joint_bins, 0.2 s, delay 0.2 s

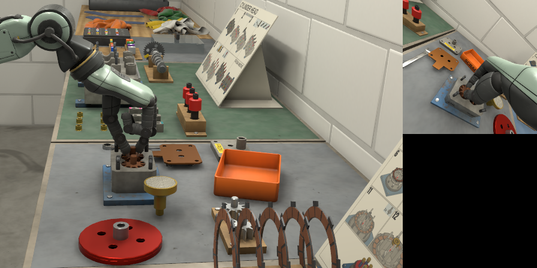R joints -23 -8 116 2 -67 -4, 488 206 77, 6 3 -100, 89 45 7, 0, tips 20 44 148, 22 70 150, 8 53 85, -14 48 75. Torso joints 771. Camera 911 -761 452, -27 91 -31, 95 30 5

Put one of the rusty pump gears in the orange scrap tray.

126 137 134 125 114 132 0 128 128 128 128 128 128 128 128 127 128 128 127 128
